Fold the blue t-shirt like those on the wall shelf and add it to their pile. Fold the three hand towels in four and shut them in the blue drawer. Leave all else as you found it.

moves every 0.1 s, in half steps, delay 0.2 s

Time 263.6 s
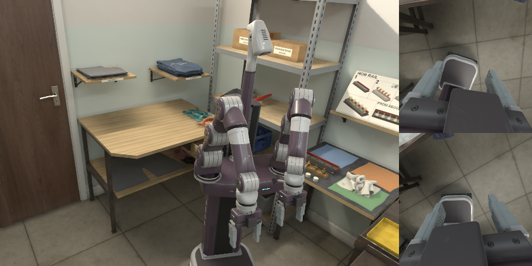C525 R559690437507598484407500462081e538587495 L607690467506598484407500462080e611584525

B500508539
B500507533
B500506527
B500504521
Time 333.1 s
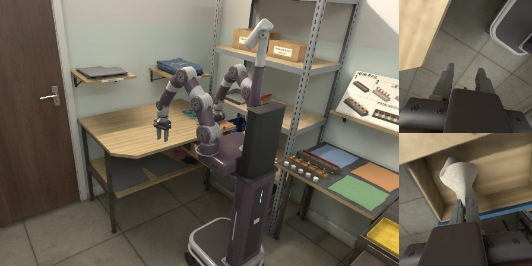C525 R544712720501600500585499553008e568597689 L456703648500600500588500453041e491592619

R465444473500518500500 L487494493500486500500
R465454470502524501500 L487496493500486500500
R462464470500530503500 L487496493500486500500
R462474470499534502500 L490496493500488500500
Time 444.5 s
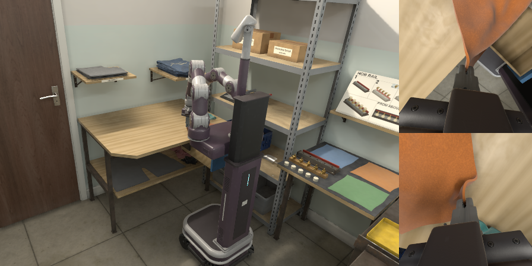C525 R507718778499600502403498526005e542614737 L492706709497600504592504462002e503591666

L498498496500502500500
R500498500498502499500
hold
hold
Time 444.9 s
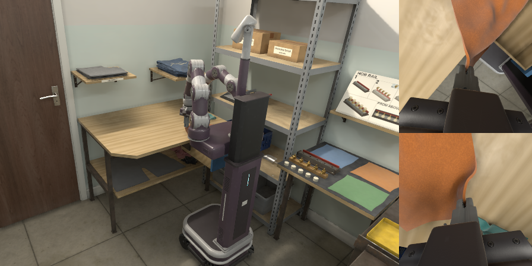C525 R507716776498600503404497528005e543612736 L491705708497600504592505460002e503591666

R502498497
hold
hold
hold
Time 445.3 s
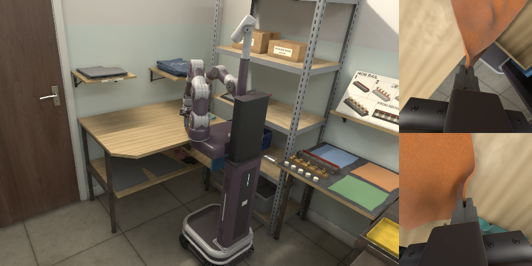C525 R507716776498600503404497529005e543612736 L491705708497600504592505460002e503591666

hold
L501498498
R501490491502502501500 L496492495500502500500
R505474479502508501500 L485480487500508500500
R510454465500514500500 L473468476500512500500
R514438453500520500500 L461456465499516502500
R517428446500522503500 L455450460499518502500
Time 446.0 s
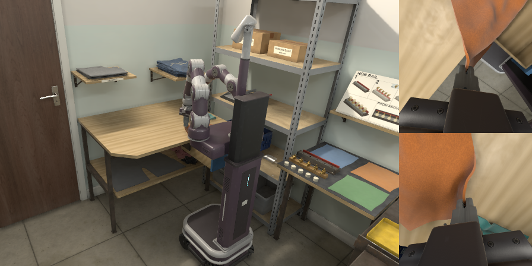C525 R508713774498600503405497532005e544607733 L489702706497600504590504457002e502589662

R517426441500524503500 L453448459499520502500
R519426442499524502500 L452448461498520503500
R519426442497524500500 L452448461498520503500
R519428442499524502500 L449446461498518503500
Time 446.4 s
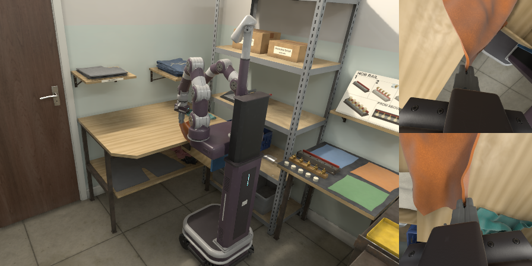C525 R511698762496600505412494547005e552595721 L480692699498600505584505445002e502584651

R517430441500524500500 L449446461499518504500
R519430440500522500500 L447444460499518504500
R520430438499522502500 L446444459499520504500
R520432438499522502500e529484469 L447444457499518504500e506484475
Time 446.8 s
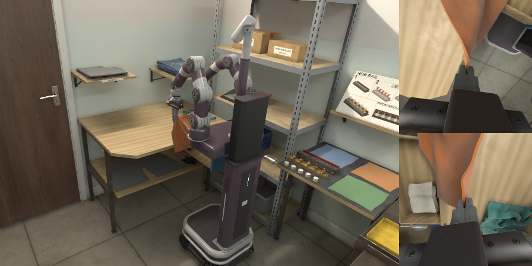C525 R514684751496600506422493562005e562586709 L469681691497600506576506435002e503581642

R521434436499522502500 L449444458499518504500
R527444435499520502500 L457454457498516503500
R532460434497516500500 L473470451497514500500
R532478444496510499500 L490484451497510500500
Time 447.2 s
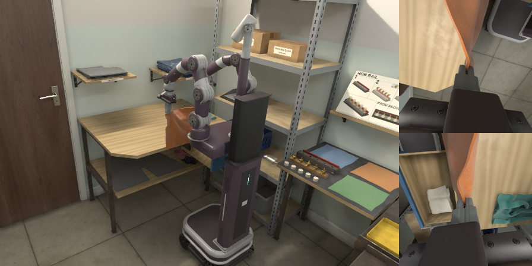C525 R519670738495600507432491573005e573580698 L458670682496600507566508425002e505578636

R530494458495506497500 L502496460496504499500
R521502474 L507502473496502499500
R508502489497502498500
R502500497 L501500498
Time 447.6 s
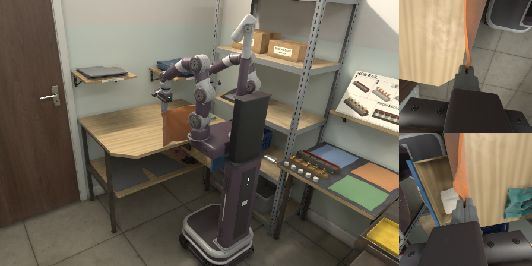C525 R525667727496600506438493578005e580579692 L456667673497600505562506422002e508578633

hold
hold
hold
hold
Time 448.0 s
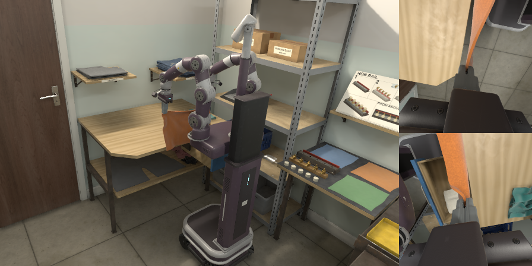C525 R525667727496600505438494578005e580579692 L456668673497600504562506422002e508578633

R502500501
hold
hold
hold
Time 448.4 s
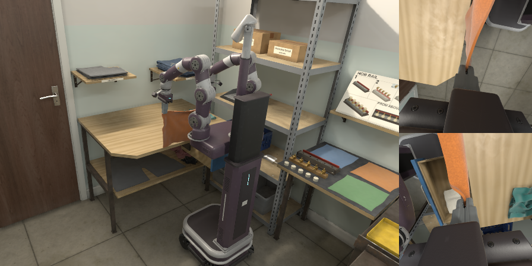C525 R525667727496600505438494578005e580579693 L457668673497600504562506422002e508578633

hold
hold
hold
hold
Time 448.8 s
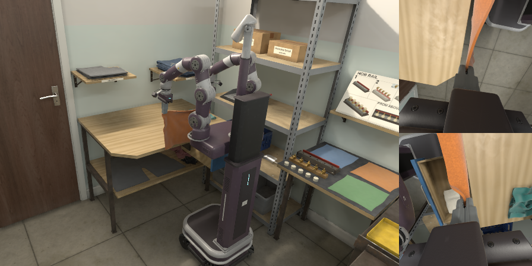C525 R525667727496600505438494578005e580579693 L457668672497600504562506422002e508578633

hold
hold
hold
hold
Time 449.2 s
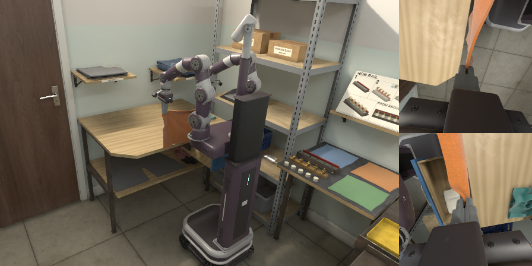C525 R525667727496600505438494578005e580579693 L457668673497600504562506422002e508578633

hold
hold
hold
hold
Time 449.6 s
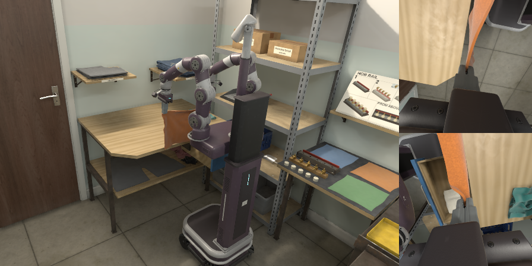C525 R525667727496600505438494578005e580579693 L457668673497600504562506422002e508578633

hold
hold
hold
hold
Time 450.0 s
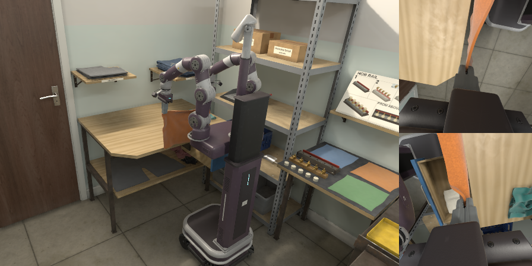C525 R525667727496600505438494578005e580579693 L457668673497600504562506422002e508578633

hold
hold
hold
hold
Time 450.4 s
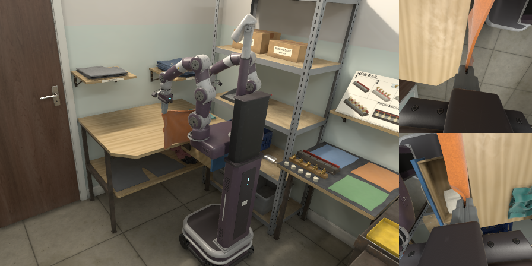C525 R525667727496600505438494578005e580579693 L457668673497600504562506422002e508578633

hold
hold
hold
hold
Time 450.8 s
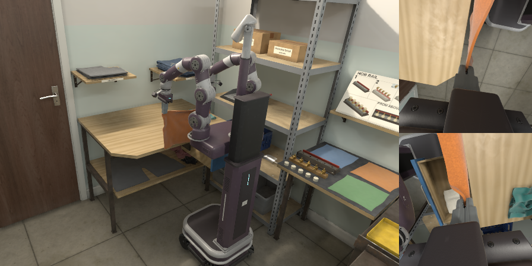C525 R525667727496600505438494578005e580579693 L457668673497600504562506422002e508578633

hold
hold
hold
hold
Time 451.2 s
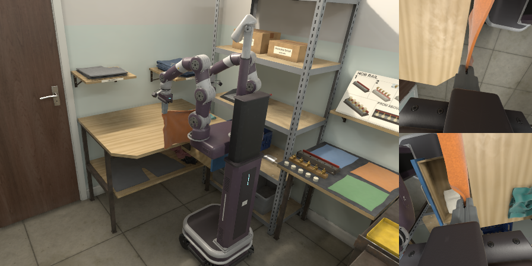C525 R525667727496600505438494578005e580579693 L457668673497600504562506422002e508578633

hold
hold
hold
R502500501 L501500498
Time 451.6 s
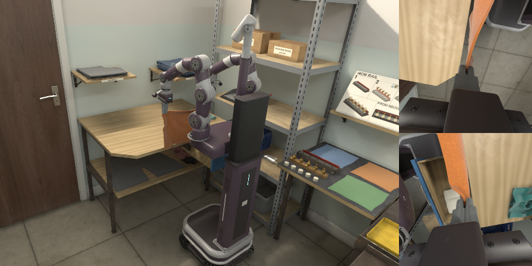C525 R525667727496600505438494578005e580579693 L457668673497600504562506422002e508578633

R502514501498500499500 L500512497498500499500
R500530500 L495524497497500498500
R495546504497500498500e465498522 L490536500497500498500e486504510
R490550510497500498500e455502529 L484542506497500498500e463504528
